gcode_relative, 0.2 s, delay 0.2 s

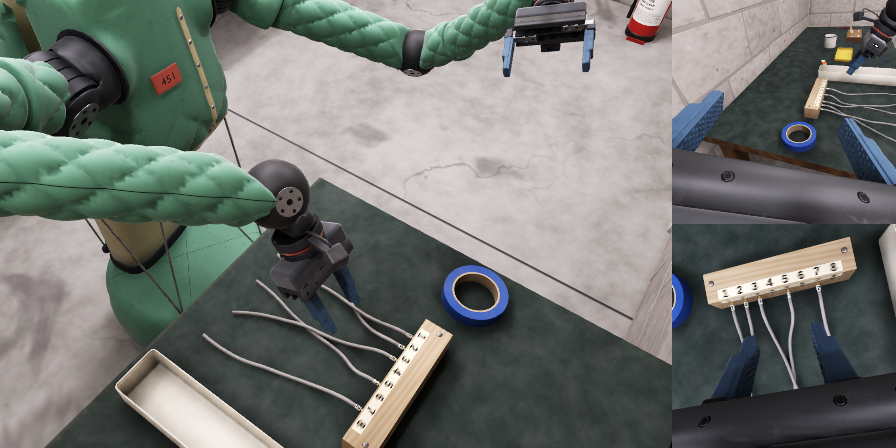R 703 -353 155, 49 -7 -87, -15 -99 0, 50. L 833 121 318, 21 -96 -18, -94 -15 -31, 110. Camera 881 -739 875, -28 57 -78, 89 45 1

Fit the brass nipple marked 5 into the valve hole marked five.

M2
